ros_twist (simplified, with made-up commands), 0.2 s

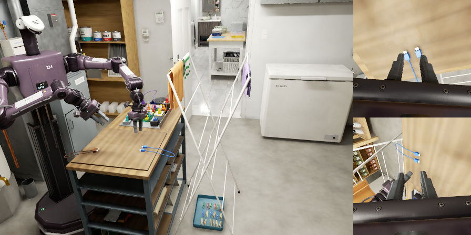R 555 65 258, 41 50 -76, -66 -42 -63, 29. L 594 260 129, 4 -13 -99, -1 99 -13, 29. Base. Camera 1638 -641 848, -57 70 -43, 78 62 -4

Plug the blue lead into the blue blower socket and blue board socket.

right_twist: {linear: {x: -0.011, y: -0.006, z: 0.011}, angular: {x: 0.41, y: 0.40, z: -1.00}}
right_gripper: {position: 0.029}
left_twist: {linear: {x: 0.073, y: 0.031, z: -0.072}, angular: {x: 0.25, y: 0.00, z: 0.86}}
left_gripper: {position: 0.029}
cmd_vel: {linear: {x: 0.000, y: 0.000}, angular: {z: 0.00}}
